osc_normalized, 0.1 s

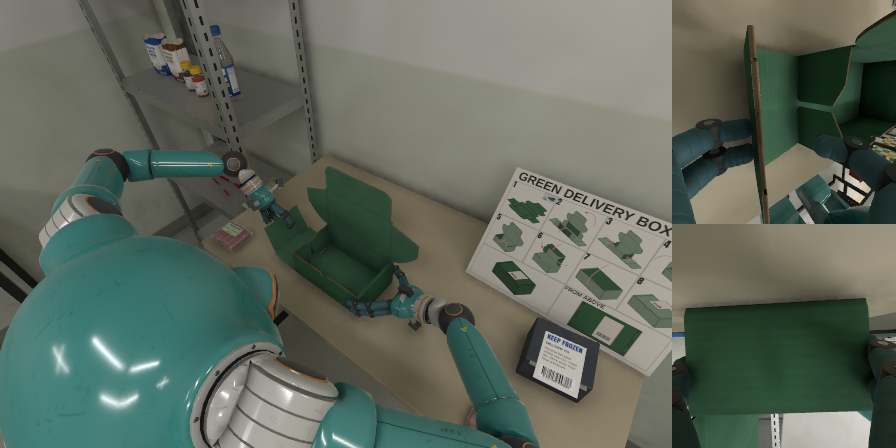R 421 -85 828, 6 94 -34, -100 6 0, 126, tips 0 -85 139, 12 72 147, -12 74 145. L 431 217 856, 8 -62 -78, -12 -79 61, 47, tips 0 32 130, 12 -32 131, -12 -31 131. Base. Camera -14 -390 1573, 53 49 -70, 63 -78 -7

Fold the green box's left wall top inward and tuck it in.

[0.000, 0.000, 0.000, 0.000, 0.000, 0.000, -0.99, 0.000, 0.000, 0.000, 0.000, 0.000, 0.000, 0.000, 0.000, 0.000, 0.000, 0.000, 0.000, 0.000, 0.000, 0.000, 0.27, 0.000, 0.000, 0.000, 0.000, 0.000, 0.000, 0.000, 0.000, 0.000, 0.000, 0.000, 0.000]
